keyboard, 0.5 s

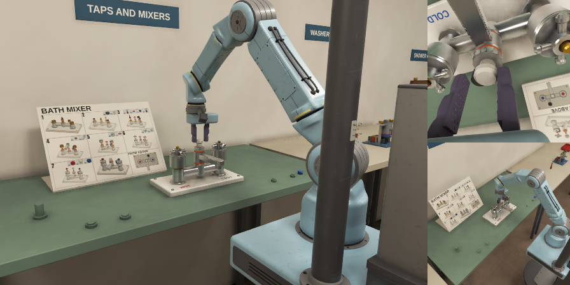R -60 233 1135, -1 100 -1, -87 -1 -50, 34. Base. Camera 397, 0 21 98, 100 -1 0

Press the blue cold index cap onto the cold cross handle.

> d50 r16 w15 e5
